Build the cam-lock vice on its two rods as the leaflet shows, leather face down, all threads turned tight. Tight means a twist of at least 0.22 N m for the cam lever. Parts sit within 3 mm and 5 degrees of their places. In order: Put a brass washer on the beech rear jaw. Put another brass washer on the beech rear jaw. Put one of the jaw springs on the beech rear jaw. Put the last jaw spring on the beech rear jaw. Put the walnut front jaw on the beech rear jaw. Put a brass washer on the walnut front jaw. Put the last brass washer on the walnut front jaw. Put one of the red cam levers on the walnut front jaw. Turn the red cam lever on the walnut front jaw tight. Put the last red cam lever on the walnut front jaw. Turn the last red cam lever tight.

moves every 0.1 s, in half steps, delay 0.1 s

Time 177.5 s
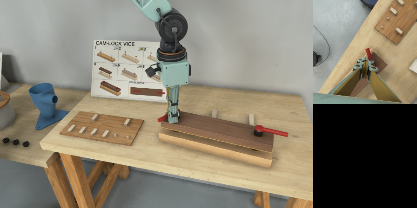C533 R511636433502600501480499598000e431466417

R483502604
R539502598
R575502576
R592502534
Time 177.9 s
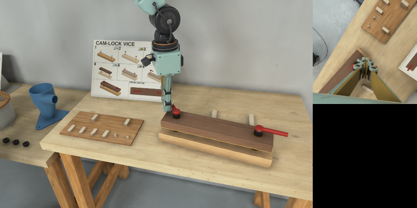C533 R511636452500600499480501598000e429467429

R589502500
R568500474
R549498469
R524474479
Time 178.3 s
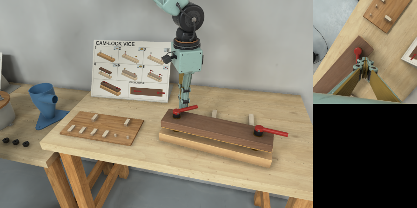C533 R526636452498600499480500598000e436479430

R509450489502500496532
R499444488
R494464481
R493490475
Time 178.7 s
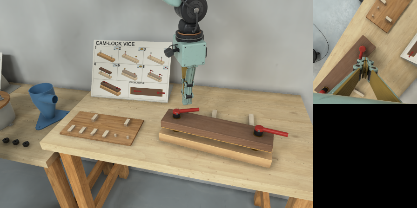C533 R528627449500600500480500598003e435475427

R491500475
R496504482
hold
hold
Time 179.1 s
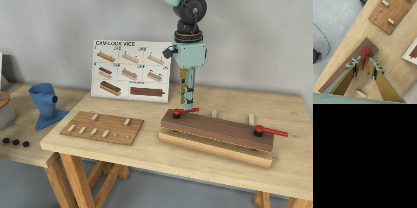C533 R527627444500600501480500598032e434472424

R500502500
hold
hold
R500518498500512500500
